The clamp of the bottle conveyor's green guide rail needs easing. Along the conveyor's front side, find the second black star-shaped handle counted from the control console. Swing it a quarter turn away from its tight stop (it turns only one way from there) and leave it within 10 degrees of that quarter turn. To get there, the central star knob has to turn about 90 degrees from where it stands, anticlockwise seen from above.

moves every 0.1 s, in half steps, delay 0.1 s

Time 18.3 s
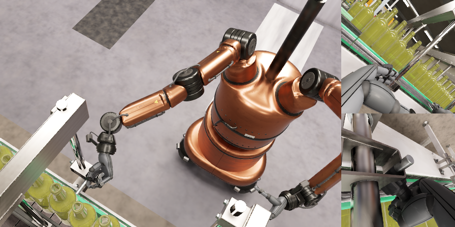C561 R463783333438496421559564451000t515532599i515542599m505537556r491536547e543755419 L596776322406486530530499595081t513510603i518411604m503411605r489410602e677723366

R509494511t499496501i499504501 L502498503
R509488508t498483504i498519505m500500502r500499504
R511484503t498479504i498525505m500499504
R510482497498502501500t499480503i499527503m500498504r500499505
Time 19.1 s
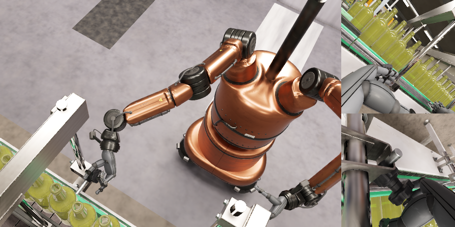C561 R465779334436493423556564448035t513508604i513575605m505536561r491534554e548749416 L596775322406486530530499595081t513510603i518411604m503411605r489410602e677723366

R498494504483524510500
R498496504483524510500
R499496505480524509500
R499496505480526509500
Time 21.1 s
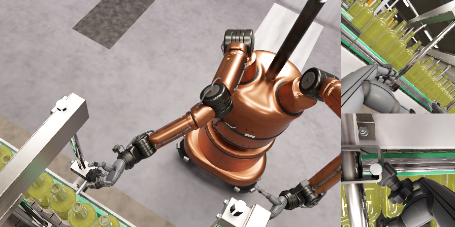C561 R464776340414452483498536407032t512509605i513570605m505537562r491534555e567756404 L596775322406486530530499595081t513510603i518411604m503411605r489410602e677723366

R483522507
R485516506
R486508504m500500501
R483504503
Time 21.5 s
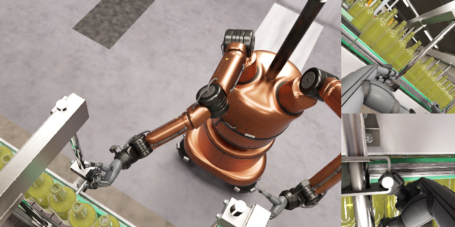C561 R461779340414452482499536407032t512509605i513570605m505536561r491534555e564759405 L597775322406486530530499595081t513510603i518411604m503411605r489410602e677723366

Rt500503500i500495500
Rt500504500
Rt500504500i500495500
Rt500504500i500495500
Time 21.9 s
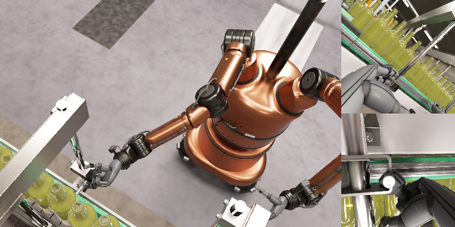C561 R461779340414452482499536407027t512511605i513566605m505536561r491534555e563759405 L597775322406486530530499595081t513510603i518411604m503411605r489410602e677723366

Rt500504500i500495500
Rt500504500i500496500
Rt500505500i500496500
Rt500505500i500496500
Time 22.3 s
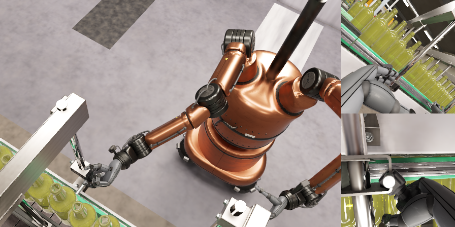C561 R461779340414452482499536407020t513516605i513561605m505536561r491534555e563759405 L596775322406486530530499595081t513510603i518411604m503411605r489410602e677723366

Rt500505500i500496500
Rt500507499i500494499m500501502
R485504506m500501500r500500499
R482502506t501508498i501492498r500500498
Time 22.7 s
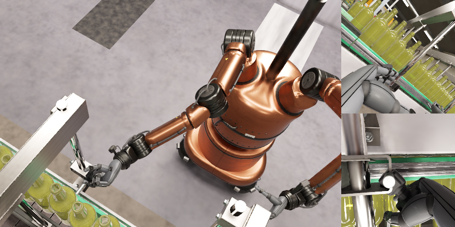C561 R461779340414452482500536407012t513522604i513557605m505536560r491534555e563759405 L596775322406486530530499595081t513510603i518411604m503411605r489410602e677723366

R482502506500502500500t501507498i501492498m501500500
R482502506t501507499r500500498
Rt500506499i500494499m500500499
Rt500506499i501494499
Rt500507498i501493498r500500499
R497502499500500500500t500508498i501492498
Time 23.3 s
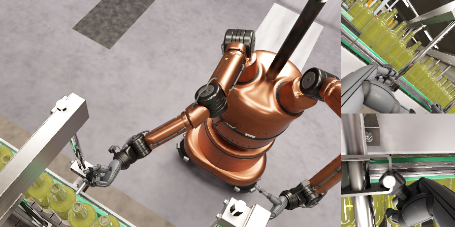C561 R460779340414453482500536407005t513527603i514551604m505537558r491534552e563759405 L597775322406486530530499595081t513510603i518411604m503411605r489410602e677723366

Rt500509498i501492498
R496502500
Rt501510497i501491497m500500499r500501499
R500500500500500500500 L498500501
Rt501512496i501490496 L498500501
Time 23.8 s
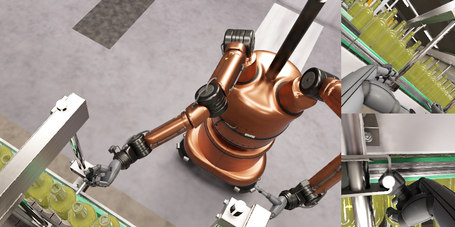C561 R461779340414453481500536407002t513528602i514549603m505537558r491534552e563759405 L596775322406486530530499595081t513510603i518411604m503411605r489410602e677723366

hold
Rt501512497i502490497m500500498r500500499
Rt500509498i501493498m500500499
Rt500502500i500498500r500499500
Rt500499500i499502500m500500501r500500501
Rt500498500i499504501 L500500500
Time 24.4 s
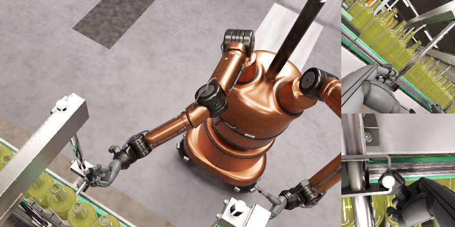C561 R461779340414453481501537407002t514528602i514548602m505537557r491535550e563758405 L596775322406486530530499595081t513510603i518411604m503411605r489410602e677723366

R500500500t500495500i500505501
Rt499489501i499513502m500500502r500500502
R499500498t499486501i499516502m500499503r500499503
Rt499486502i499511502m500499504r500499503
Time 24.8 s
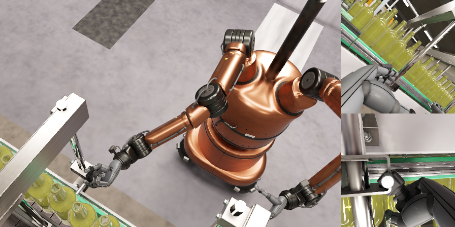C561 R461779339414453481500537407015t513520603i514558604m505537559r491535552e563758405 L596775322406486530530499595081t513510603i518411604m503411605r489410602e677723366

Rt499490501i500504501m500500504r500499502
Rt499494501
R499502503i500499500m500501503r500500501
R499506503500502500500t500503500
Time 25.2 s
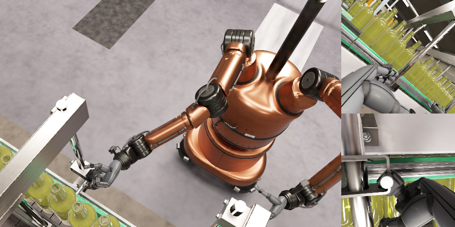C561 R461779339414453481500537407031t512507604i513566605m505536563r491534555e563759405 L596775322406486530530499595081t513510603i518411604m503411605r489410602e677723366

R499510503501504502500t500506500
R495510503m501501501
R488508503
R488508503500500500500t500501500m500501500
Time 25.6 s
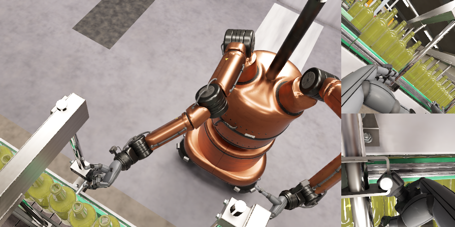C561 R461779339414453482499536407026t512512605i513565605m505536564r491534555e563759405 L596775322406486530530499595081t513510603i518411604m503411605r489410602e677723366

Ri500495500m500501500
hold
Ri500495500 L497500499
Ri499495500m499500500
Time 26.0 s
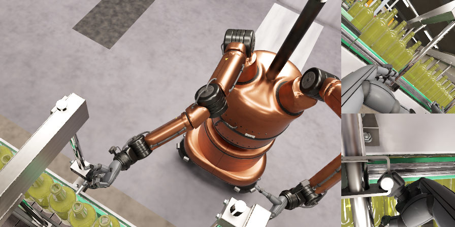C561 R461779339414453482499536407024t512512605i513561605m505536562r491534555e563760405 L596775322406486530530499595081t513510603i518411604m503411605r489410602e677723366

Ri499495500m499500500
Ri500495500m500500501
Ri500494500m501500500
Ri501494500
Ri500494500
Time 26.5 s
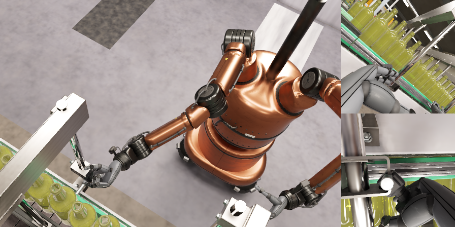C561 R461779339414453482499536407021t512512605i513555606m505536562r491534555e563760405 L596775322406486530530499595081t513510603i518411604m503411605r489410602e677723366

Rt501510499i501493498
R489508504m500501499r500500499
R487506505t501510499i501494498m500501498r500500498
R486506504
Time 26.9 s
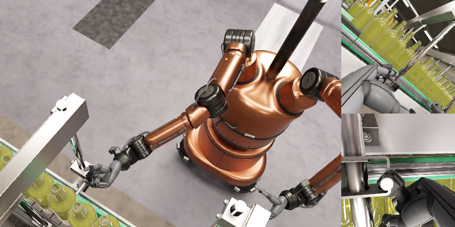C561 R461779339414453482499536407013t513517604i513549605m505536562r491534555e563760405 L596775322406486530530499595081t513510603i518411604m503411605r489410602e677723366

hold
R486506504
hold
R497502499500500500500
Rt500503500i501496499m500500498r500501499
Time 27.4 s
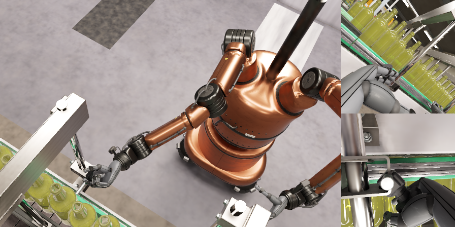C561 R461779339413453482499536407011t513519604i513549604m505537561r491534553e562760405 L597775322406486530530499595081t513510603i518411604m503411605r489410602e677723366

hold
Rt499504499
R496502500t499505499i500495498r500500499
R500500500500500500500 L498500501
hold
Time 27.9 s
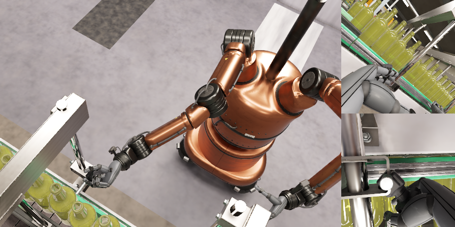C561 R461779339413453482500536407009t513520603i514547604m505537560r491535552e563759405 L596775322406486530530499595081t513510603i518411604m503411605r489410602e677723366

Rt500505500m500500498
Rt500506500i501496499
Rt500504499i500497499m500500499
Rt500501500i500499500
Rt500498500i500502500m500499500
Rt500496500i500504500
Rt500493500i500510501
Rt499491501i499516502m500500501r500499502
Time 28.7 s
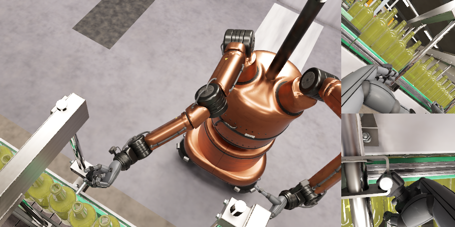C561 R461779339413453482500536407011t514519603i514549603m505537560r491535552e563759405 L596775322406486530530499595081t513510603i518411604m503411605r489410602e677723366

Rt499491501m500500502r500499503 L500500500
Rt499492501m500500503
Rr500500502
R497500499t499497500m500501502
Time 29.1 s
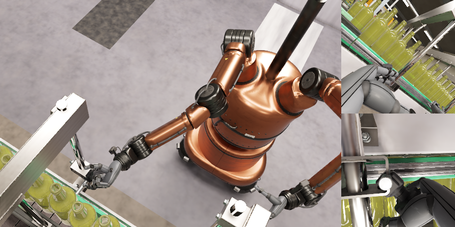C561 R461779339413453482500536407029t513509604i513564605m505536562r491534554e563759405 L596775322406486530530499595081t513510603i518411604m503411605r489410602e677723366

R498502501t499499500
R503508505501502502500t500501500i500501500
R501512506t500502500
R494510506t501505500
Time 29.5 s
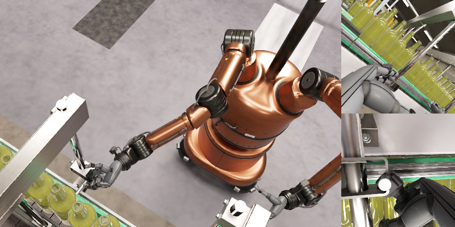C561 R461779339414453483499536407032t512506604i513565605m505537564r491534555e564759405 L596775322406486530530499595081t513510603i518411604m503411605r489410602e677723366

R489508504t501506500m500500499
Rt500503500i499498500
Rt500505500i500495500m500500499
Rt500499500
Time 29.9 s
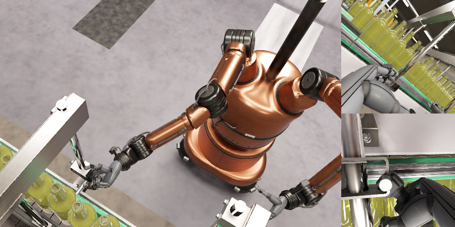C561 R461779339414453482499536407027t513511604i513564605m505537563r491534555e563760405 L596775322406486530530499595081t513510603i518411604m503411605r489410602e677723366

Rt500499500i500495500
Ri500495500
hold
Ri500495500
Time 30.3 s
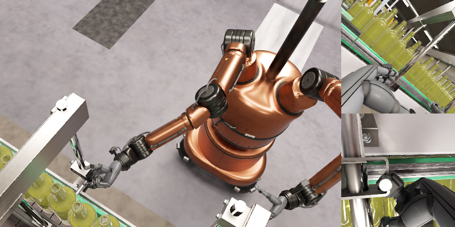C561 R461779339414453482499536407025t513510604i513558605m505537563r491534555e563759405 L596775322406486530530499595081t513510603i518411604m503411605r489410602e677723366

Ri500495500
Ri500495500
Ri500495500
Ri500495500
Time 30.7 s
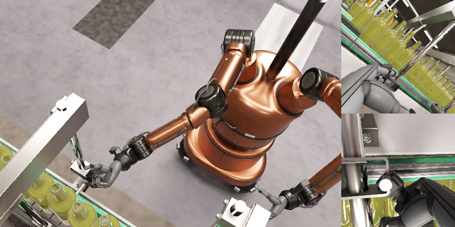C561 R461779339414453483499536407022t513510604i513553605m505537563r491534555e563759405 L596775322406486530530499595081t513510603i518411604m503411605r489410602e677723366

Rt500511499i501492497
Rt502526495i504479491m500500497r500500498
Rt504538487i507470481
Rt503532487i506474483r500500497
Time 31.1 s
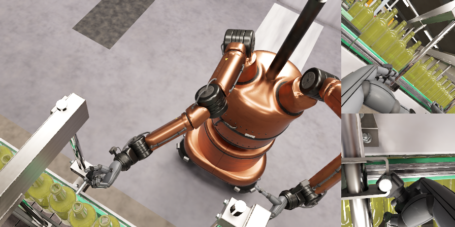C561 R461779339414453483499536407005t513522603i515543602m505537562r491534554e563760405 L596775322406486530530499595081t513510603i518411604m503411605r489410602e677723366

R490508506t502524491i504481488m500500497
R487506505t502521493i503486493r500500498
Rr500500498
Rm500500497r500500498
hold
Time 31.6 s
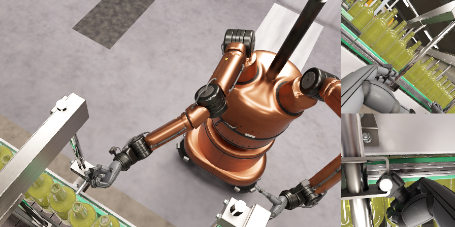C561 R461779339413453483499536407000t514527601i515538599m505538560r491534551e563760405 L596775322406486530530499595081t513510603i518411604m503411605r489410602e677723366

Rt502523491r500501498
L497500499
R484504505
R480500505t503523491r500501498
R476498507
R475496508i504483489m500500497
R472494507503498501500
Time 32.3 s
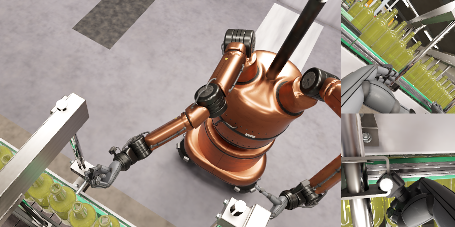C561 R460779339413453482499536407000t513527601i516538599m505538559r491535548e562760405 L597775322406485530530499595081t513510603i518411604m503411605r489410602e677723366

R472496504507494500500
R471496503511490498500i503485491r500501500 L496500500
R470496501511486496500
R469496499513484495500
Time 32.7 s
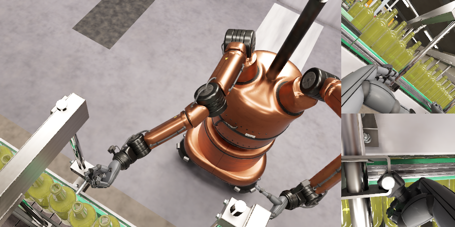C561 R460779338414455477504539408000t514527601i516536597m505539558r491536547e562759406 L597775322406485530530499595081t513510603i518411604m503411605r489410602e677723366

R471496498516484495500
R471498498516482495500
R473498497514482496500
R473498497514484496500
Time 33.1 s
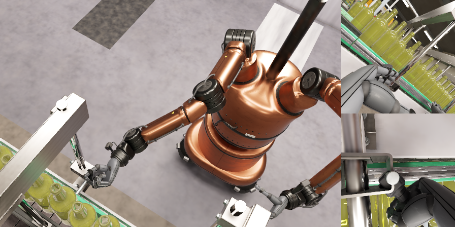C561 R461780337415461465515546412000t514527600i516537598m505539558r491537547e559755407 L597775322406485530530499595081t513510603i518411604m503411605r489410602e677723366

R472500495516484495500
R473500497515482494500
R475500496513482495500 L492502498
R475500496514484496500
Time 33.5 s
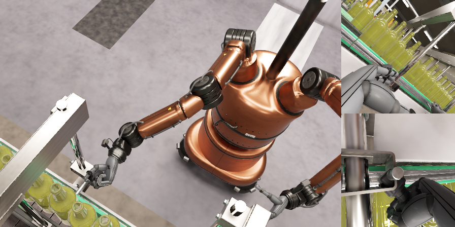C561 R461781336418469452527552419000t514528600i516537598m505539558r491537547e556753410 L597775322406485530530499595081t513510603i518411604m503411605r489410602e677723366

R475500496514484496500
R475500496514484496500
R475502496514484496500
R475502496514484496500
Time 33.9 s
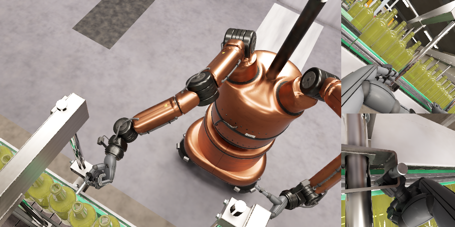C561 R462781335423477441538557427000t514528600i516537598m505539558r491537547e553752412 L597775322406485530530499595081t513510603i518411604m503411605r489410602e677723366

R475502496512486497500
R476502498511488498500
R476500498511490498500
R476500498509492499500
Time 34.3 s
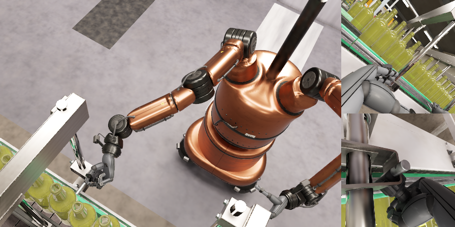C561 R462782334428484432547561436000t514528600i516537598m505539558r491537547e549753414 L597775322406485530530499595081t513510603i518411604m503411605r489410602e677723366

R476500498507492500500
R476502498506492499500
R478502499506492499500
R478502499507492500500
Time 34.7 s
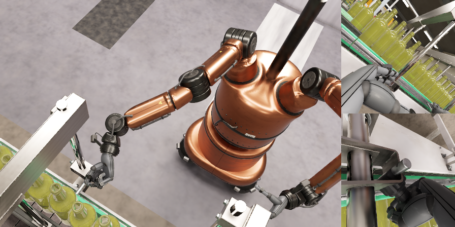C561 R462783334432489428552562441000t514528600i516537598m505539558r491537547e547754416 L597775322406485530530499595081t513510603i518411604m503411605r489410602e677723366

R478502499507492500500
R478502499507494500500
hold
R477500500
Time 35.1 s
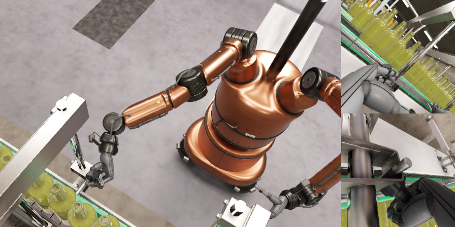C561 R463783334435493424556563446000t514528600i516537598m505539558r491537547e544756417 L597775322406485530530499595081t513510603i518411604m503411605r489410602e677723366

hold
hold
R481498504
R491494508t502519493i503485492m500500498
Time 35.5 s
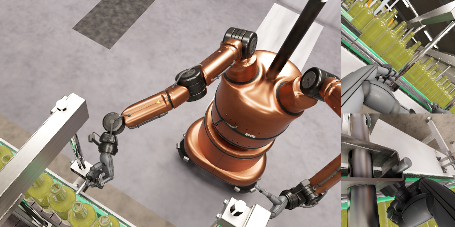C561 R463783334435494424556563447000t514528600i516537598m505539558r491537547e544756418 L597775322406485530530499595081t513510603i518411604m503411605r489410602e677723366

R494492510t500509498i501493497m500500499 L497500499
R496494514t499500500i500501500m500499500
R499492514t500498500i500502500m500499500
R501492513t500496500i500502500 L499498503
